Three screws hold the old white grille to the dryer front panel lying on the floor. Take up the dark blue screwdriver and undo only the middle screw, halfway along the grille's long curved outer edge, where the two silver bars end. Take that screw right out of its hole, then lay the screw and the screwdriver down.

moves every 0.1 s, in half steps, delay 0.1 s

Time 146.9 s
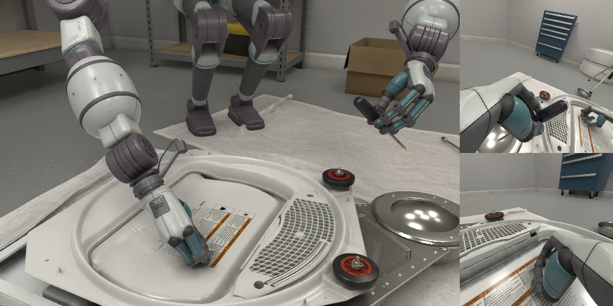C525 R486637423552585509517499402000t525550632i528567635m509555585e405526522 L582581468431571483476500597015t522461653i533426655m509425655e653510605

Rm500500499
Ri500498499
hold
hold
hold
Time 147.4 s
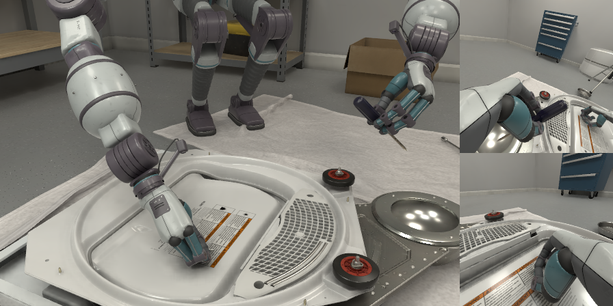C525 R486637423551585509517499402000t524550632i528566635m509555584e405526522 L582581468431571483476500597015t522461653i533426655m509425655e653510605

R501502503t500499500i500501500m500500501
Rt500494501i499507500m500499504
Rt500488501i498512500m500500507
Rt500488502i499512501m500500507
Rt500489501m500499504
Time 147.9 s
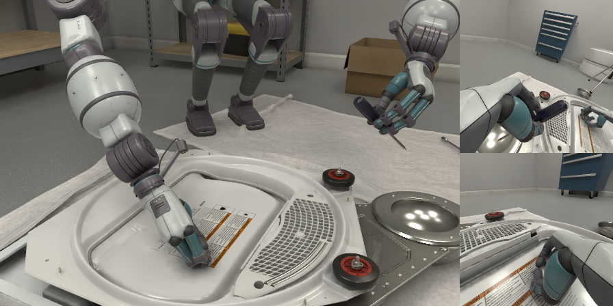C525 R486637423551585509517499402001t525543632i527575635m509554589e404526522 L582581468431571483476500597015t522461653i533426655m509425655e653510605

Rt500491501m500500502
Rt499493501m500500501
Ri499500500
Rt499496501
Rt499500500
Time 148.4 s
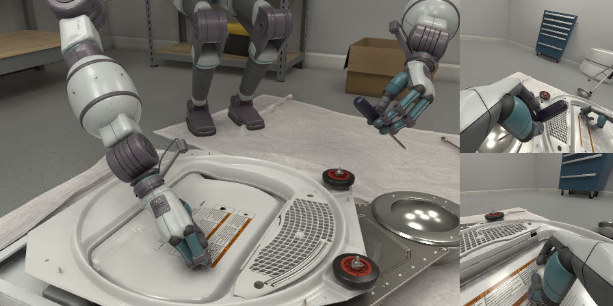C525 R486637423551585509517499402012t525534633i526580636m509554593e404526522 L582581468431571483476500597015t522461653i533426655m509425655e653510605

R500494500t500501500i501498499m500500499
R500482500t500504499i501496498m500500496
R501466498t500504499i501496498
R501456498t500501500i500502500m500500499 Lt503481494i499511496m499509496
R500444500t500500501m500500503e466440470
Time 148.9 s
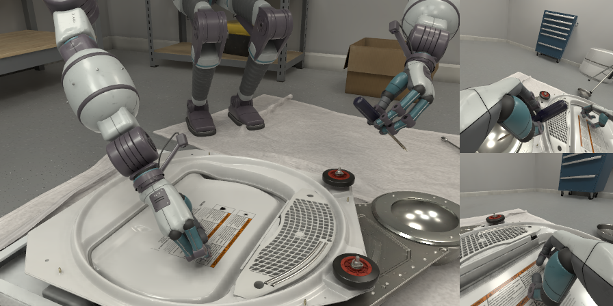C525 R486632423551585508517499401007t525537632i527576634m509554589e402521520 L582581468431571483476500597015t522461653i533426655m509425655e653510605

R499434502i499503502
R499422502i499501501
R499414504e449474519
R493416508497502501500e448482529
R484428516492504506500
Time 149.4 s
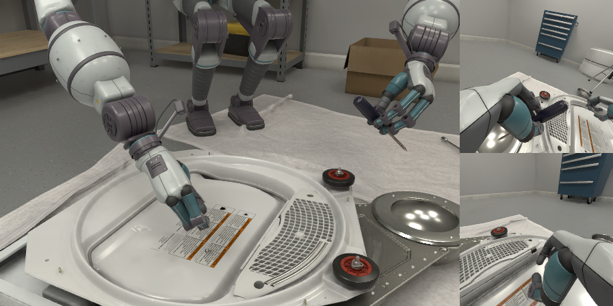C525 R486613423551586508517499401010t524536633i526580635m509554592e391511519 L582581468431571483476500597015t522461653i534427655m509425655e653510605

R479440520489506507500
R472452522485508508500
R464464526480512510500
R460474533477514513500
R455476536476514515500
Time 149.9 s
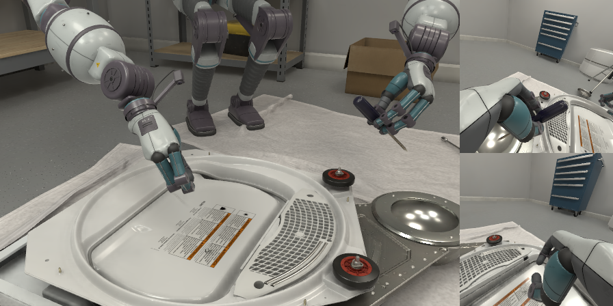C525 R478599428544590492509487401010t524536633i526580635m509554592e378515535 L582581468431571483476500597015t522461653i534427655m509425655e653510605

R452476537474514515500
R451476539473516516500e482538593
R449478540473516516500
R449478540471516518500
R449480540471516518500
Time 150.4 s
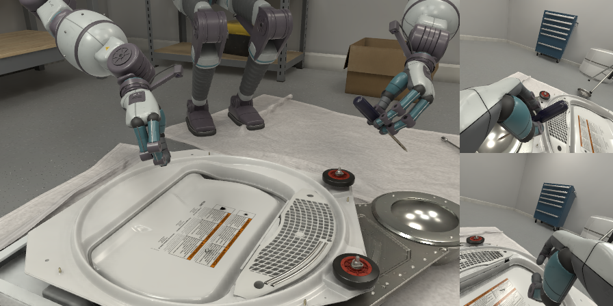C525 R464592437528590466500464407010t524536633i526580635m509554592e372524559 L582581468431571483476500597015t522461653i534427655m509425655e653510605

R451480541473518518500e510542598
R451480539473518518500e513538593
R451480539473518518500
R451480539473516516500
R455484536473514516500
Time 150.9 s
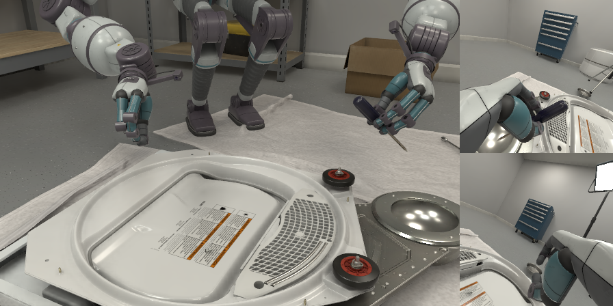C525 R450584446507581441494442419010t524536633i526580635m509554592e374534584 L582581468431571483476500597015t522461653i534427655m509425655e653510605

R460488531478514516500
R470492526484512511500e523520552
R479496518489508509500
R491500510494504504500
R497502503497502501500
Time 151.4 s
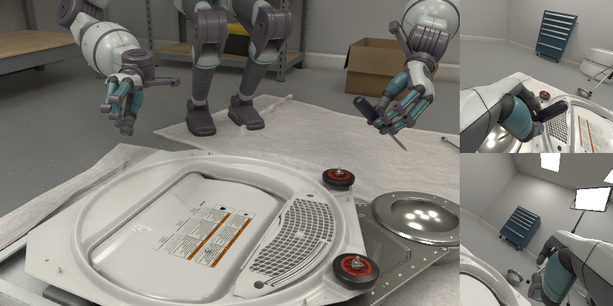C525 R441580452493570429493429430010t524536633i526580635m509554592e378539600 L582581468431571483476500597015t522461653i534427655m509425655e653510605

hold
hold
R501502498 L486502497501502496500
L470506496500502494500
L449510496499504489500
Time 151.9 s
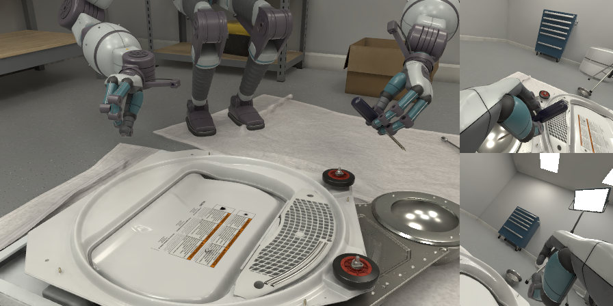C525 R441580452493570429493429430010t524536633i526580635m509554592e379540601 L580581467432572484477500597015t522461653i534427655m509425655e653510604

L439514494500506487500
L420516493501508484500
L411520489502508482500
L402522491501508479500e446546461
L398522489501510479500e443542456
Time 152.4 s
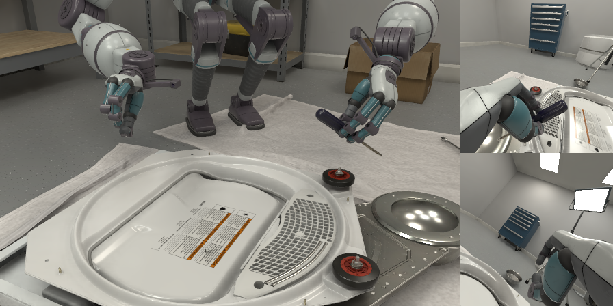C525 R441580452493570429493429430010t524536633i526580635m509554592e379540601 L561586466442581488483502599015t522461653i534427655m509425655e644521599

L396520489501510477500e439540450
L396522489501510477500e435538449
L396522491501510477500e431534448
L396524491501510477500e430530445
L396524491501508477500e426526444
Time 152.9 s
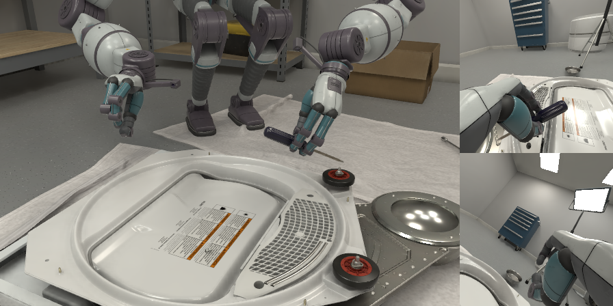C525 R441580452493570429493429430010t524536633i526580635m509554592e379540601 L534593463459591494493503600015t522461653i534427655m509425655e627531586

L396524489501508479500e422522443
L396522491501510479500e418518443
L396524491501510477500e414514442
L396524491501510477500e411510443
L398526491501510477500e408508446
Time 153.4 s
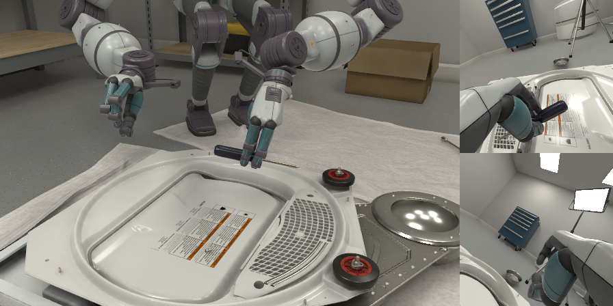C525 R441580452493570429493429430010t524536633i526580635m509554592e380540601 L508600461478597498502503600015t522461653i534427655m509425655e606537571

L406536492501510479500e408506453
L420548493500508481500e413506463
L447562495501506485500e432506477
L473570499499506489500e450510492
L492570499499504491500e466510501
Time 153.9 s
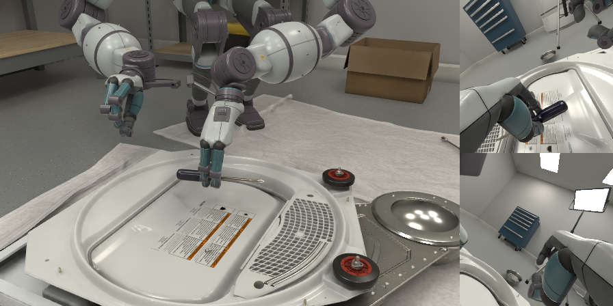C525 R441580452493570429493429430010t524536633i526580635m509554592e380540601 L488612459494600500509500600015t522461653i534427655m509425655e583538560

L497562501500502494500e473510504
L500550500e478508503
L501544503499502497500
L500534500499502497500
L498524499
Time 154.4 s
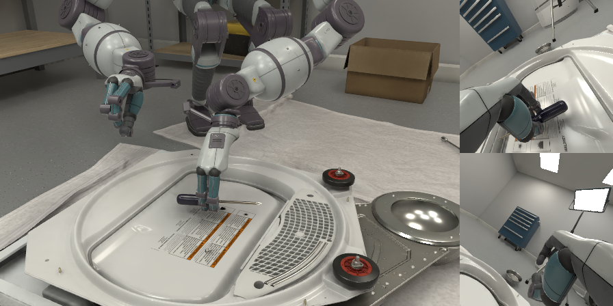C525 R441580452493570429493429430010t524536633i526580635m509554592e379540601 L488627459499600500512500599015t522461653i534427655m509425655e575540560

L500510500
L501504503500500500500
hold
L500500500
hold
L500502500
L500506500
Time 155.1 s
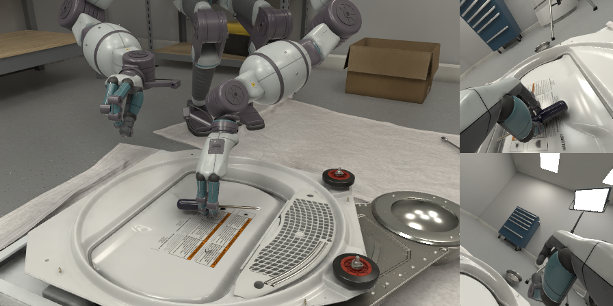C525 R441580452493570429493429430010t524536633i526580635m509554592e379540601 L488629459500600500512500599015t522461653i534427655m509425655e574541560

L500510500
L500510500
L500510500
L500508500
L500508500t504481494
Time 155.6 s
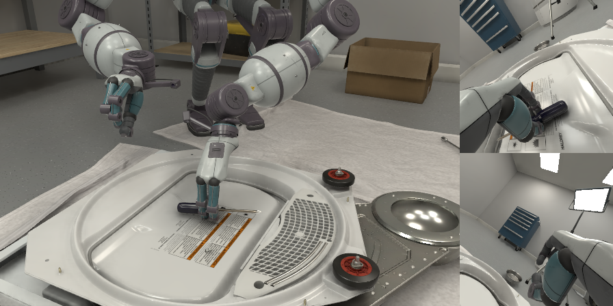C525 R441580452493570429493429430010t524536633i526580635m509554592e379540601 L488632459500600500512500599015t522461653i534427655m509425655e572542561

L500500500
hold
hold
hold
hold
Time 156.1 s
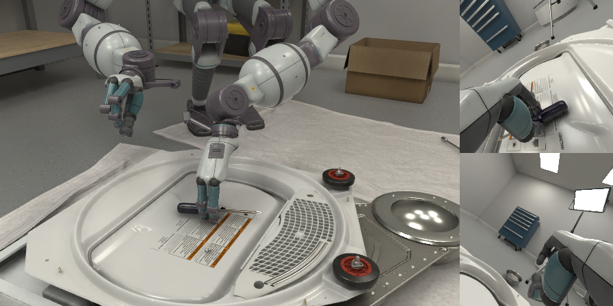C525 R441580452493570429493429430010t524536633i526580635m509554592e379540601 L488632459500600500512500599015t522461653i534427655m509425655e572542561

hold
hold
hold
hold
hold
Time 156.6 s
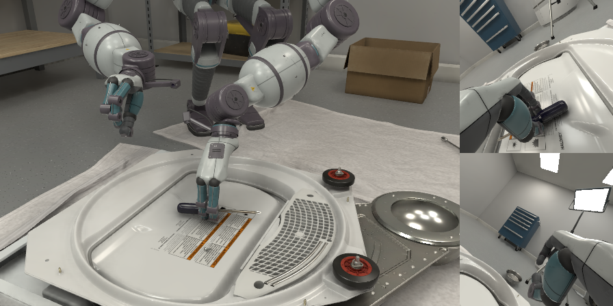C525 R441580452493570429493429430010t524536633i526580635m509554592e379540601 L488632459500600500512500599015t522461653i534427655m509426655e572542561

hold
hold
hold
hold
hold
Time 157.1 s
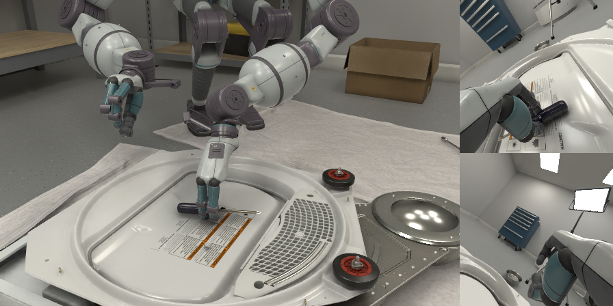C525 R441580452493570429493429430010t524536633i526580635m509554592e379540601 L488632459500600500512500599015t522461653i534427655m509426655e572542561

hold
hold
hold
hold
hold
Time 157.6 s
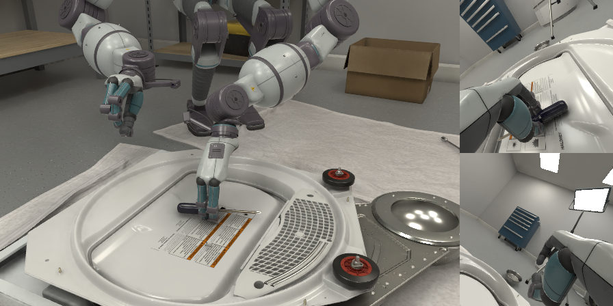C525 R441580452493570429493429430010t524536633i526580635m509554592e379540601 L488632459500600500512500599015t522461653i534427655m509426655e572542561

hold
Lt503487497i499507498m500506498
Lt501497499i500502499m500501499
Lt500501500i500499500m500499500
hold
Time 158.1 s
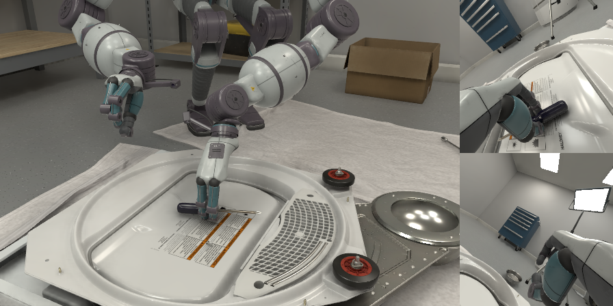C525 R441580452493570429493429430010t524536633i526580635m509554592e379540601 L488632459500600500512500599016t522462653i534426655m509425655e572542561

Lt500500499i500499500m500499500
Lt500501500i500499500m500499500
Lt500503500i500496500m500496500
Lt500507500i500489500m500492500
Lt500510500i499485499m500490500
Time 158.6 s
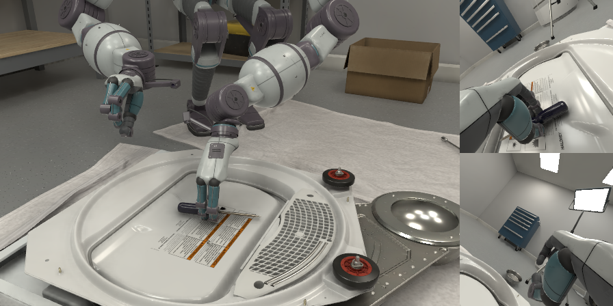C525 R441580452493570429493429430010t524536633i526580635m509554592e379540601 L488632459500600500512500599022t522465653i534423655m509422655e572542561

Lt500510500i500487500m500489500
Lt500507500m500492500
hold
Lt500501500m500497500
Lt500499500
Lm500499500
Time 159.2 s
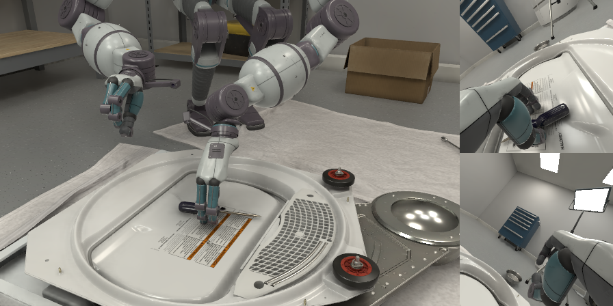C525 R441580452493570429493429430010t524536633i526580635m509554592e379540601 L488632459500600500512500599047t521476653i534409655m509409655e572542561

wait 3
L500496500
L500486500
L500472500
L501460498
L500448500
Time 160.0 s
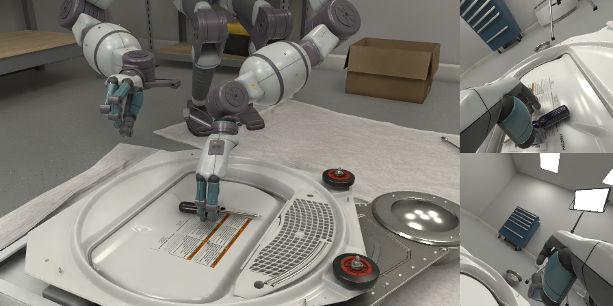C525 R441580452493570429493429430010t524536633i526580635m509554592e379540601 L488629459500600500512500599046t522475653i534409655m509408655e573542561

L500436500e525486487
L500424500e528482484
L504412501498500499500e533482488
L509406511494502500500m500501500e544486500
L522410528484504503500e568496523
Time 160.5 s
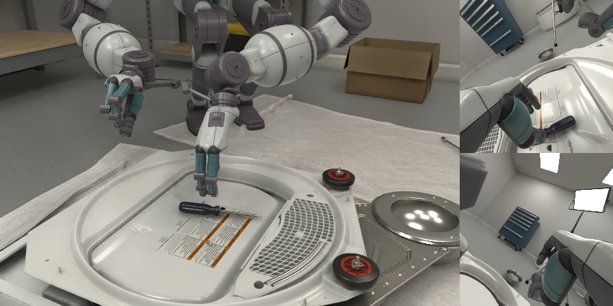C525 R441580452493570429493429430010t524536633i526580635m509554592e379540601 L488611459500600499512501599046t522475653i534409655m509408655e581538559

L539424542475506504500e587506550
L549442554468506506500e592514571
R500500500 L551452557466508508500e588516584
L552458559464508507500e584514591
L550460559464508507500e576512595
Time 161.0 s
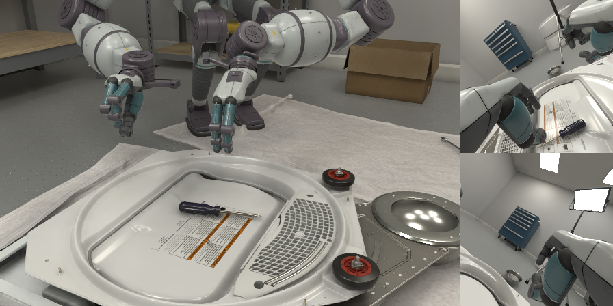C525 R440580452493570429493429430010t524536633i526580635m509554592e379540601 L498592469495597476516525595046t522475653i534409655m509409655e602540572

L548464558466508508500e567510596
L544466552470506507500e556508590
L535474541475504504500e541506575
L524482529482504504500
L512494515
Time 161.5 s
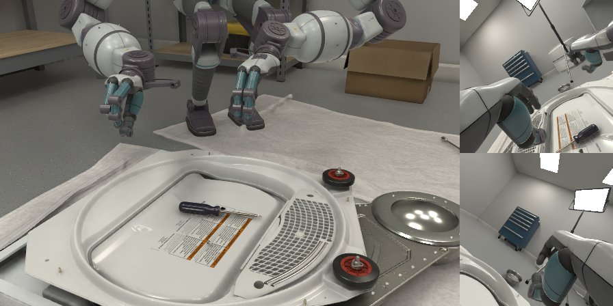C525 R441580452493570429493429430010t524536633i526580635m509554592e379540601 L509581482487586450519551584046t522475653i534409655m509409655e618542595

L505500504496500501500
L498502499498500499500
hold
L500500500
hold
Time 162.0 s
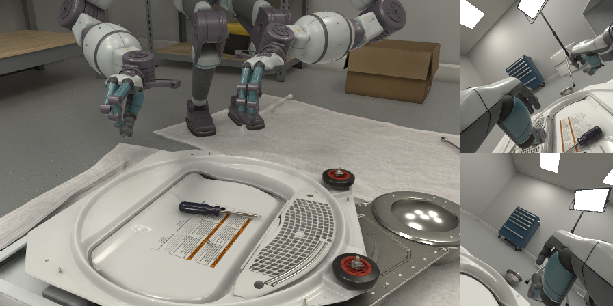C525 R441580452493570429493429430010t524536633i526580635m509554592e380540601 L511580483486583446520555581046t522475653i534409655m509409655e620542599

hold
hold
hold
hold
hold
